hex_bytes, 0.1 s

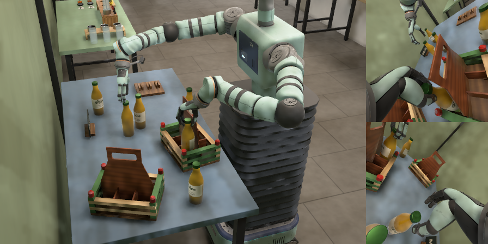R -250 824 1479, 0 100 0, -11 0 -99, 54, tips 12 6 105, 18 72 105, 3 72 105. L 13 829 1277, -1 100 0, 94 1 -34, 17, tips 12 -24 104, 17 -54 105, 3 -53 105. Base. Camera 1019, 0 54 84, 100 1 0

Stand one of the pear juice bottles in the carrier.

80080080080080080054F80080080080080080080080080080180176A800800800F89800800800800800800800800800800800800
